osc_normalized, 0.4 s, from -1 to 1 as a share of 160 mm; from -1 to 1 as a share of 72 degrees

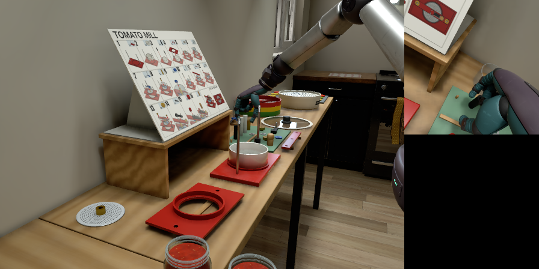R 627 -324 105, 2 15 -99, 100 -1 2, 22, tips 15 21 124, 15 73 126, 7 44 74, -10 40 66, -22 39 60. Base. Camera 229 794 395, 44 -85 -29, -89 -46 0

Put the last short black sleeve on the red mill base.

[0.220, -0.166, -0.078, -0.077, 0.011, -0.006, 0.53, 0.000, 0.000, 0.000, 0.000, 0.000, 0.000, 0.000, 0.000, 0.000, 0.000, 0.000, 0.000, 0.000, 0.000, 0.000, 0.000, 0.000, 0.000]
